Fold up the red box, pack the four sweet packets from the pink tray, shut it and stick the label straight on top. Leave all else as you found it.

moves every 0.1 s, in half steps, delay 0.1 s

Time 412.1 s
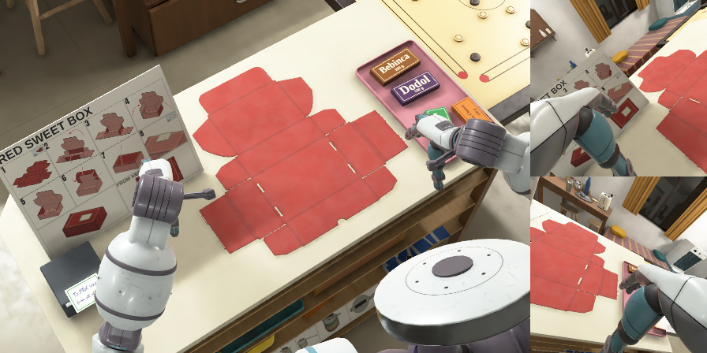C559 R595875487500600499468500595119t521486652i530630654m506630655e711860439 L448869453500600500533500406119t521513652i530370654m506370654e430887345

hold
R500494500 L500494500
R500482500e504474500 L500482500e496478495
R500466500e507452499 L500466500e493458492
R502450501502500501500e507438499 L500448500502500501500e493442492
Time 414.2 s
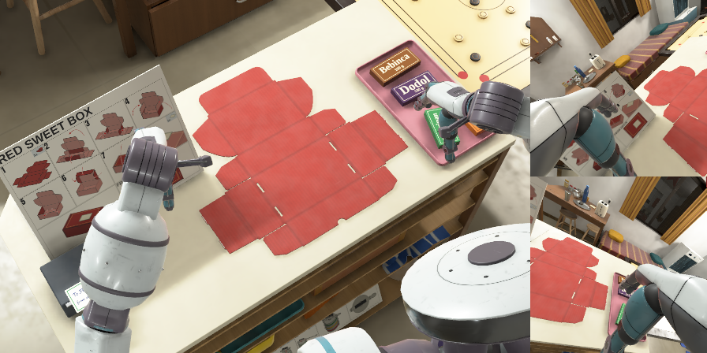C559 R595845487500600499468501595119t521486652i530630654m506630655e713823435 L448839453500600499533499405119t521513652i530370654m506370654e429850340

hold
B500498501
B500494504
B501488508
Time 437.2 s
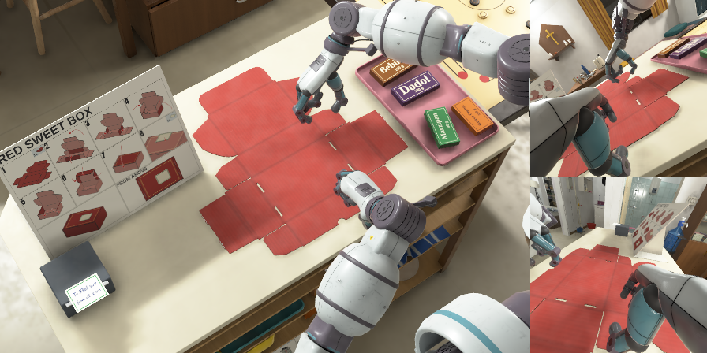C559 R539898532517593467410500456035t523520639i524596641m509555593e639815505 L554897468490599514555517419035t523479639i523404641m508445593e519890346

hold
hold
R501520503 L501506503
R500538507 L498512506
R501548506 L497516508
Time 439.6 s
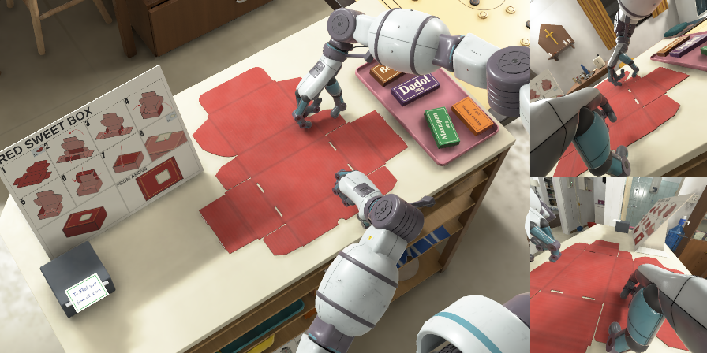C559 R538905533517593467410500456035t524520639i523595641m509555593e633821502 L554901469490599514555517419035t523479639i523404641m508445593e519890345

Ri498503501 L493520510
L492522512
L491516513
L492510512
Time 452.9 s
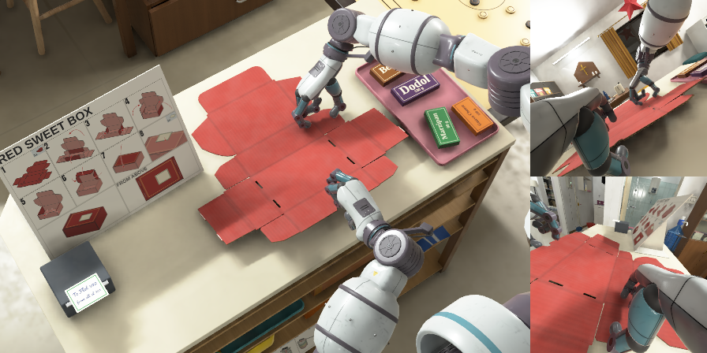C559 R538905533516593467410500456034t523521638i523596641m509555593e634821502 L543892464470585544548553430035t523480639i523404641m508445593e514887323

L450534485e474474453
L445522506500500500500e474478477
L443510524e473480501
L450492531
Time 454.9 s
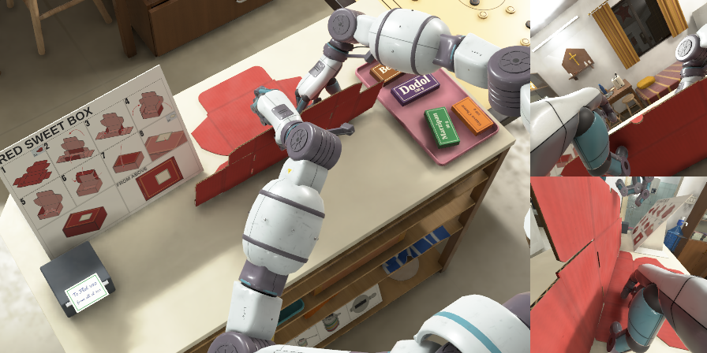C559 R538905533516593466410499456034t523521638i523596641m509555593e634821502 L502860503481594528553534422036t523480639i523404641m508445593e494862368

L460504558492500494500
L476506535495500497500
Lt501499499
L495504504
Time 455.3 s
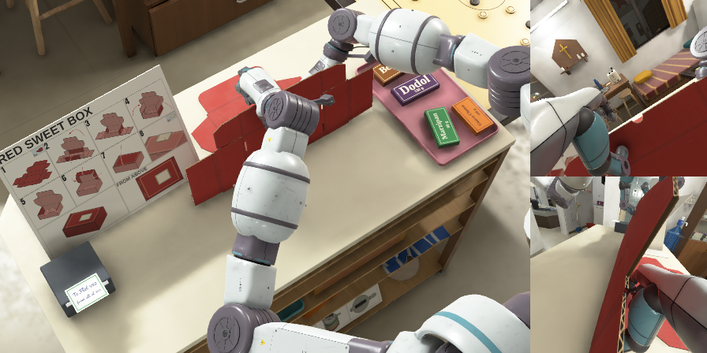C559 R538905533516593466410499456034t523521638i523596641m509555593e634821502 L496860513485596522554527420035t523480640i523404641m508445593e494859375

Ri499501502
hold
L500504500
L515504479503500502500
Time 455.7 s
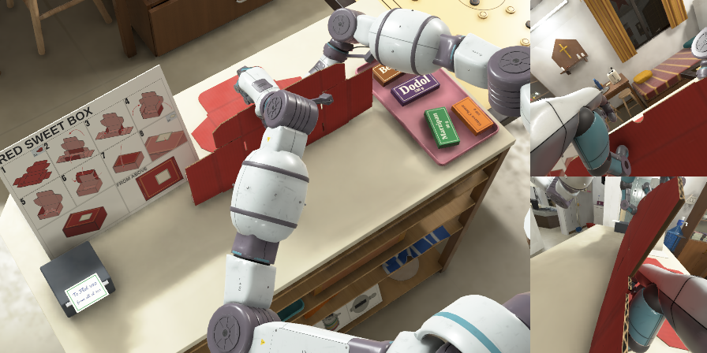C559 R538905533516593466410499456034t523521638i523596641m509555593e634821502 L496860512484596523554528420035t524479639i523404641m508445593e494859375

L532502454508500506500t499500500
L545506434510500507500e497528434
L551508426512500508500e498530428
L552520424510500507500e503532425
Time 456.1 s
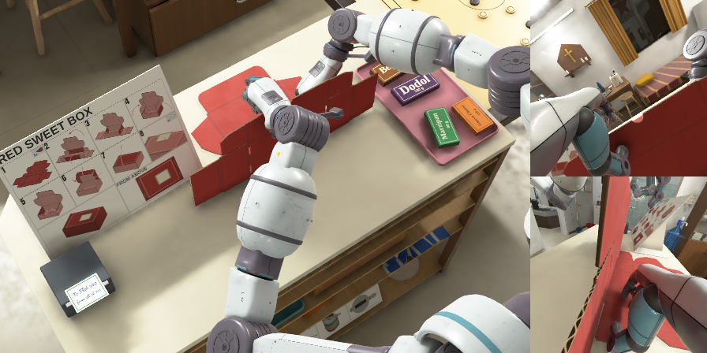C559 R538905533516593466410499456034t523521638i523596641m509555593e634821502 L502859502481594528553534422035t523479639i523404641m508445593e494864363

L554530425510500507500e509534424
Rt496501501 L550540430508500506500t500500501e512532426
L546548437505500503500e514530430
L535544453502500501500e513524446
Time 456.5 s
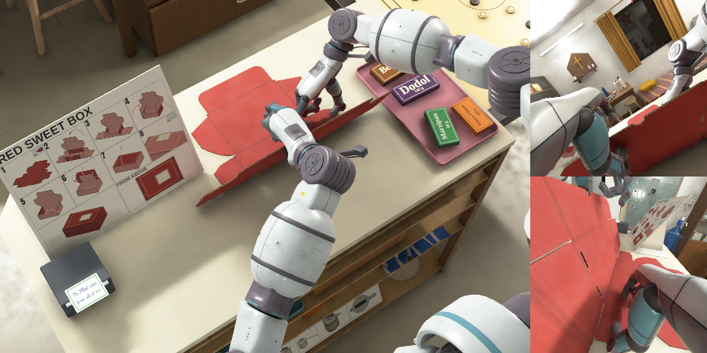C559 R538905533516593466410499456034t523521638i523596641m509555593e634821502 L513864487476590535551543425035t523480639i523404641m508445593e496871348

L522532469502500501500e509514462
L512518486t500500499
L504510498
hold
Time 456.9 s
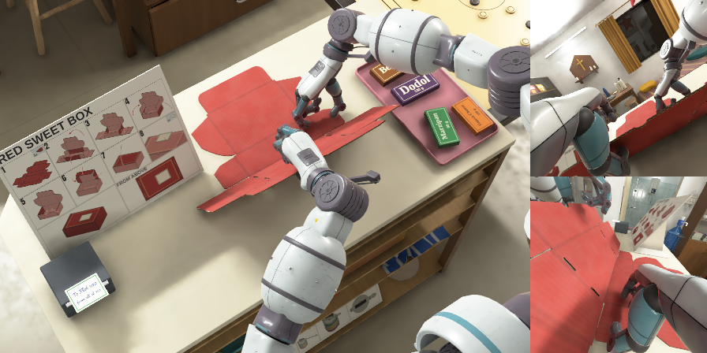C559 R538905533516593466410499456034t523521638i523596641m509555593e634821502 L517869481475590537550545426035t523480639i523404641m508445593e497873343

hold
Ri499502501
R506520499
R507506500e505494503
R519488508501498498500e523480513 L498502503
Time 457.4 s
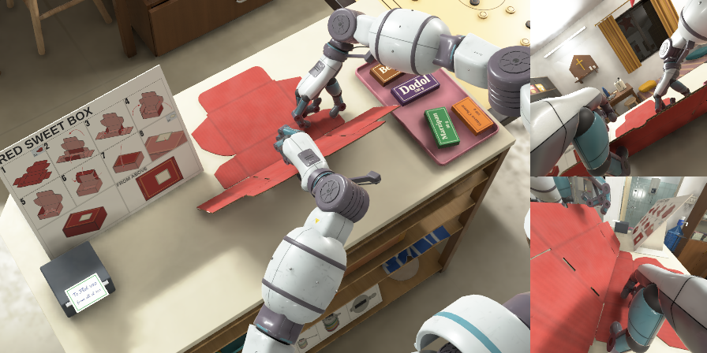C559 R538905533516593466410500456034t523522638i523597641m509555593e635821502 L517870481475590536550544426035t523480639i523404641m508445593e497873343

R534466521504498501500e546468522
R552448534507500505500t501499500i500499499e567462529
R567440544508500506500t503498500i500498499e580458528
R575446547510500507500t503498500e587462526 Lt500500501
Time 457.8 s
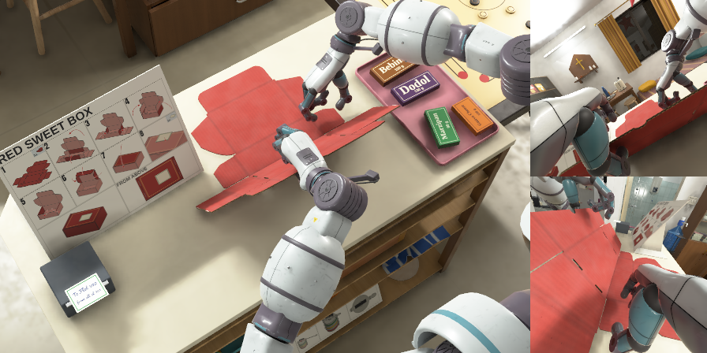C559 R546897538515594470410500456034t520522639i523597641m509555593e647813507 L517869481475590537550544426035t523480639i523404641m508445593e497872343

R574450548511500505500t502499500e585464522
R563452531511500505500e584464516 L505514493
R549452502511498505500e584462512 L515530479
R533452469510496507500e584462509 L525548464502500501500
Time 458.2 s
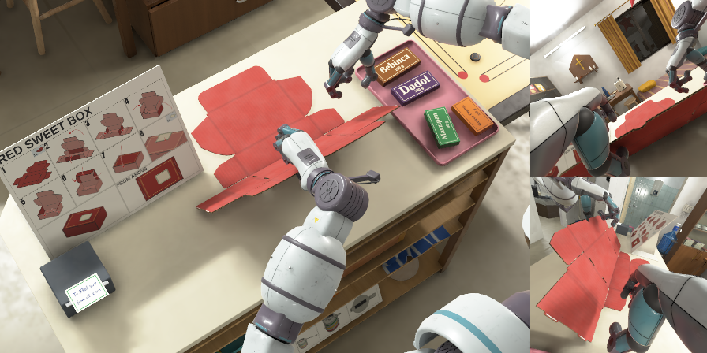C559 R560887546511597478410501456035t523520639i523596641m509555593e665805511 L518871480476590536550544426036t523480640i523404641m508445593e497873341

R520454443512496508500e580462507 L529560454
R509458431513496506500 L529570454502500501500t500500499
R499460427511498505500 L526572462
R487478430508498506500 L524578468e524518451
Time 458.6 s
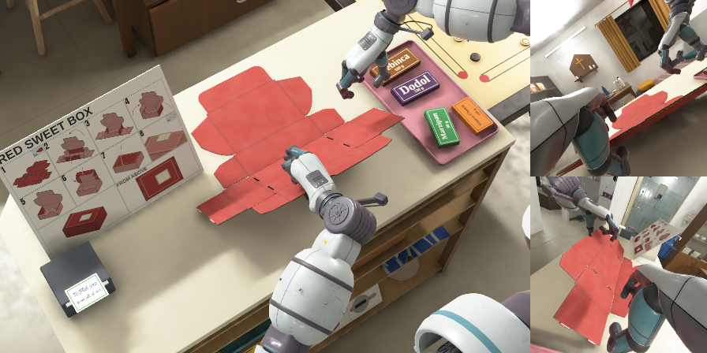C559 R563877535507599488412501453035t523520639i523596641m509555593e680797512 L523882472475589538550545426035t523480639i523404641m508445593e502878330

R472496435508498506500 L517574475e521514459
R459510440507498505500 L512564482e517510468
R447522439507498505500 L509548487e513510477
R443528441505498506500 L505528493e506506487
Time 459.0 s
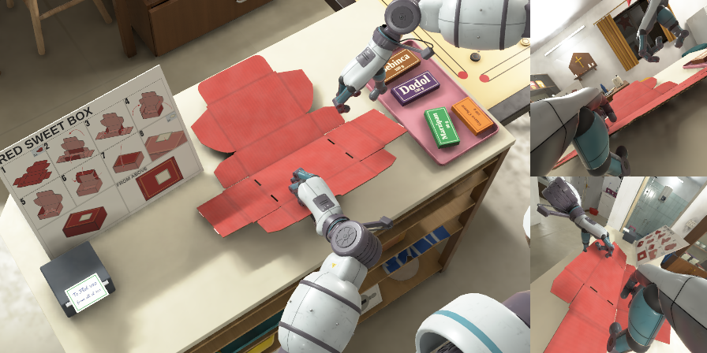C559 R557877522504600494412501452035t523520639i523596641m509555593e679796512 L527896467475589537550545426035t523480639i523404641m508445593e505880323

R442528443507498505500
R444530447505498503500e457506499
R448538452505498503500e455510498
R454552461e458520498
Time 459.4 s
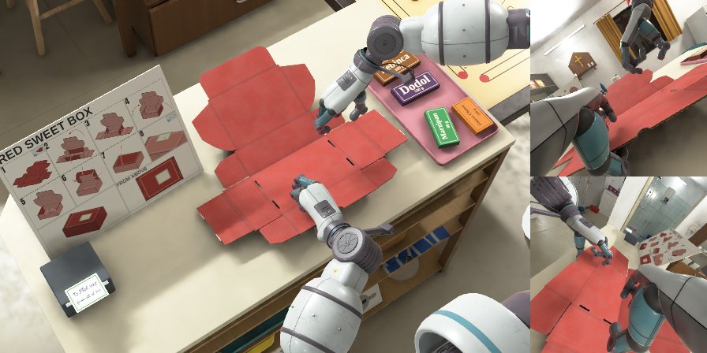C559 R545883512502600498413501451035t523520639i523596641m509555593e671797512 L527898467475589538550545426035t523480639i523404641m508445593e506880322

R462566471502500504500e461532497
R468574480
R470576487
R478570490
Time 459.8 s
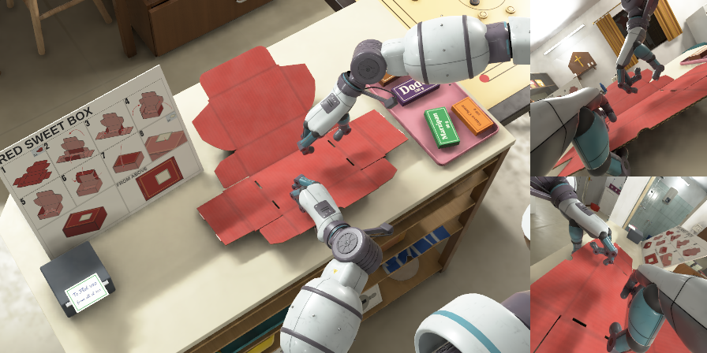C559 R537896506500600500413500451035t523520639i523596641m509555593e662805511 L527898466475589537550545426035t523480639i523404641m508445593e506881322

R487560494e478532492
R496542499
R503534499
R504534501501500498500
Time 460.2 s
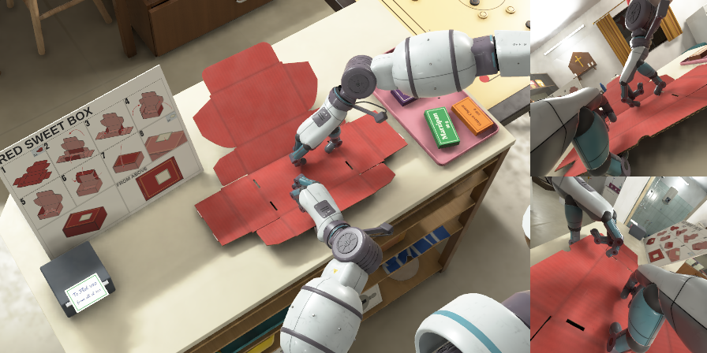C559 R534904505499600500413499451034t523520639i523595640m509555593e660810510 L527899466475589538550545426037t523481639i523404641m508445593e506880322

Lt500498500
R503530499i500501502 L499498502t501497499
Rt501499501 Lt501497499
Rt501499502
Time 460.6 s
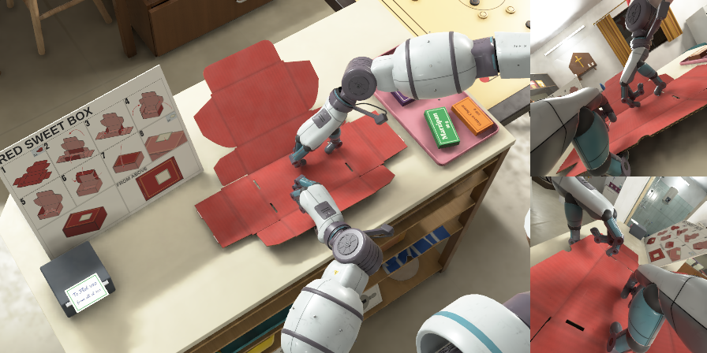C559 R534905505500600500413500451034t523520638i524595639m509555593e659810510 L527899466474589538550546426037t523481640i523404641m508445593e506880322

Ri499502503 Lt500497498
hold
Rt500500502i499503503 Lt500497498
R504530501i499504503
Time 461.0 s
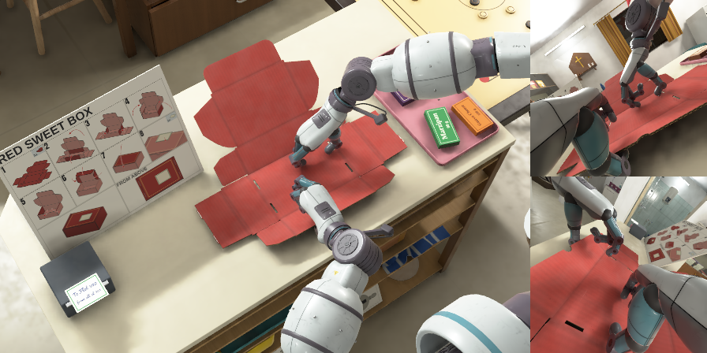C559 R534905505500600500413500451035t523519639i524594640m509555593e659810510 L527899466474589538550546426036t523480640i523404641m508445593e506881322

hold
R504532501t500501502i499505503 L497494505t500497498
R504532501 L487476515497504498500
R504532501i499505503 L477458530497508498500
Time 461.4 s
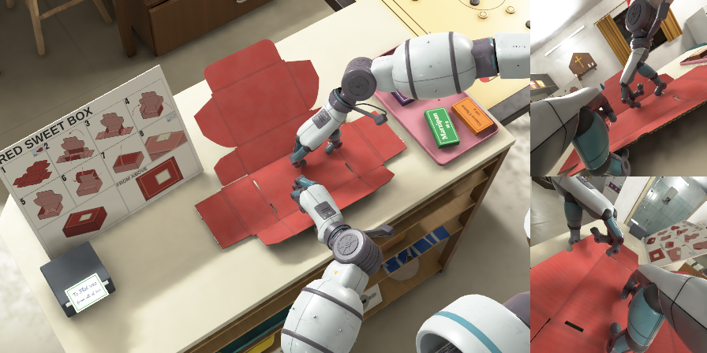C559 R534905505499600500413500451034t523520639i523594640m509555593e659810510 L527898466475589538549546426035t523480639i523404641m508445593e505880323

R503532502i499506503 L467454545497506498500
L464470553e476484549
L466484552e484490545
L471494546e491494535
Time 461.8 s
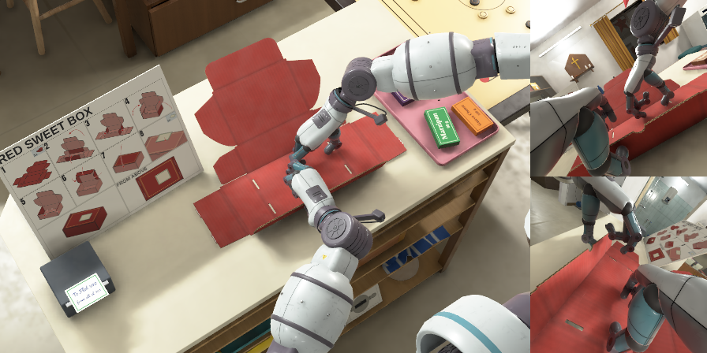C559 R534905505499600500412499452034t523521639i523595641m509555593e659810510 L521891475476590538547544424035t524480639i523404641m508445593e501877331

Rt500499502 L481500528
L488506514
Lt499498500
hold
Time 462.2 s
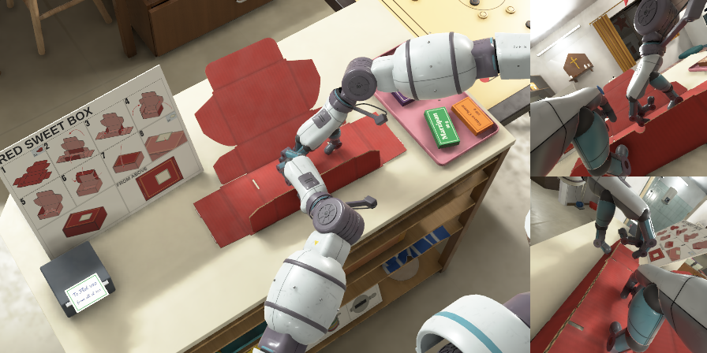C559 R534905505499600500413499452033t523521639i523596641m509555593e659810510 L519890479477590537547544424034t524479638i523404641m508445593e500876334

Rt500498501i499506502
L492508509
L485510514500502500500t499499500
L479516524
L474524531500502500500
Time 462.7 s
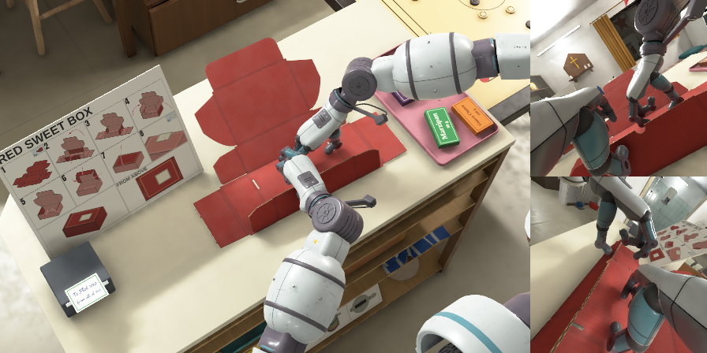C559 R534905505499600500413499452034t523521639i523596640m509555593e659810510 L518890480477590538547544423035t523479639i523404641m508445593e500876334

L475534533500502500500
L476538532
L481532524
Rt499497501i499505503 L486528517t500499501
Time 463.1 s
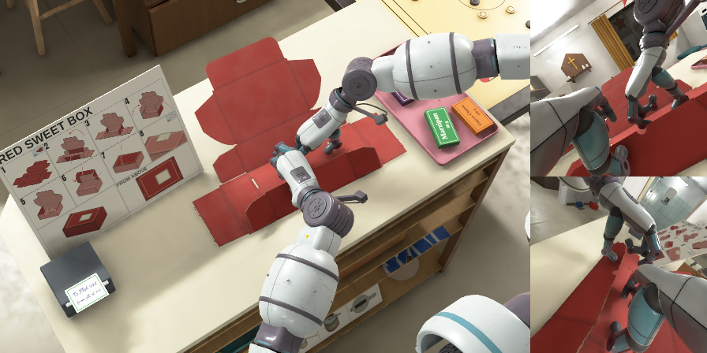C559 R534905505499600500412499452034t523522639i523597641m509555593e659811510 L514894485478590538546544423034t521478638i523404641m508445593e500876337

Ri499504503 Lt501500502
Lt502501503
hold
Ri499503503 Lt503501503
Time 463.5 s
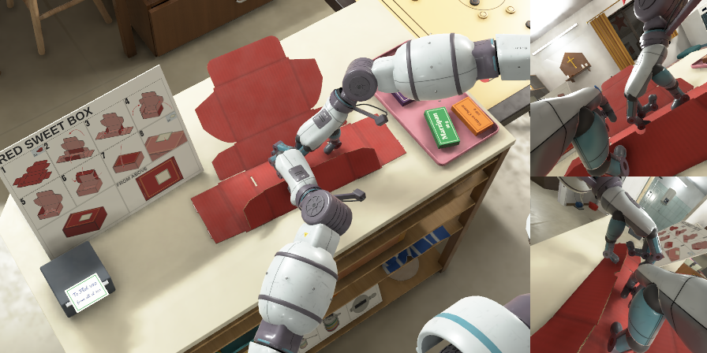C559 R534905505498600500412498452034t522521639i523597641m509555593e660811510 L514894486478590537546543423034t521479638i523404641m508445593e500876338

Rt500497501 L489526509502500501500t504501503
hold
Lt504501503
Ri499503502 Lt504501504
L490526510
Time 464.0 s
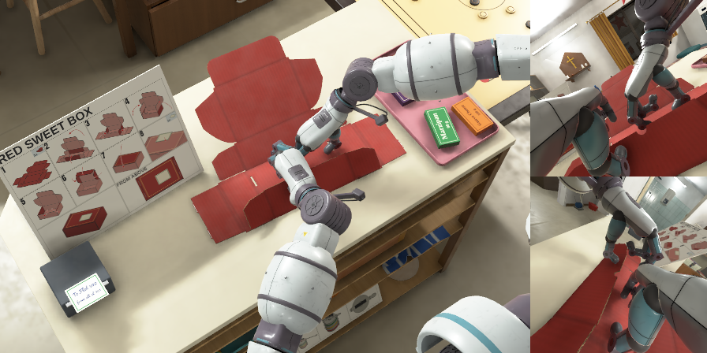C559 R534905505498600500412498452034t522521639i523597641m509555593e660811510 L514894486478590537546543422035t522479638i523404641m508445593e500876338

L492524509t505501504e501502496
L496518499
Ri500502502 L502504487
L509494472
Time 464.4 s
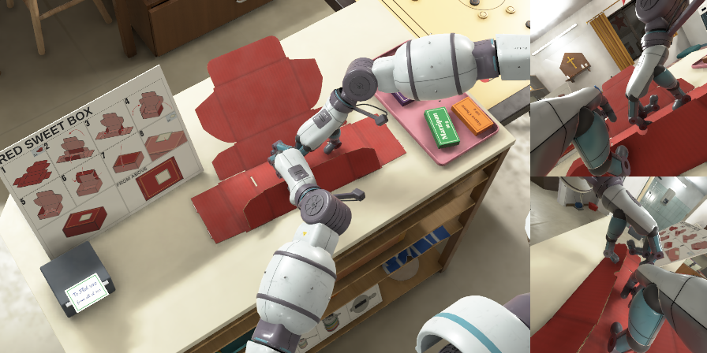C559 R534905505498600499412498452035t522521638i523597641m509555593e660811510 L514893484478590537546543422034t524478641i523404641m508445593e499875337

Rt501498501 L516488463
L519490458t501501500
L520498460t499500499e498496467
L518506466
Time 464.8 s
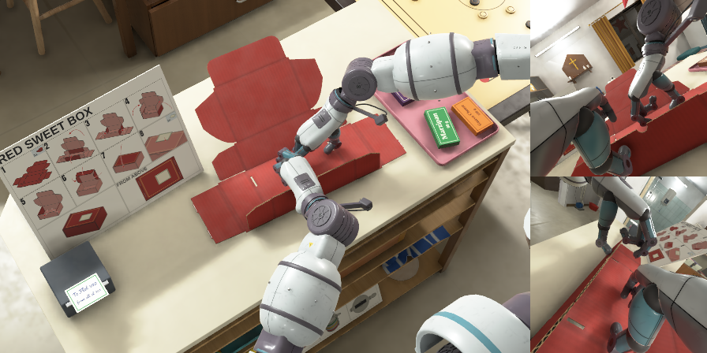C559 R534905505498600500413498451035t522520638i523596641m509555593e660811510 L518889476478590538546544423036t527481642i523404641m508445593e499875330

L515510474t498500498
L512510479t498500498
L510510482t498500499
Ri500502502 L509508484
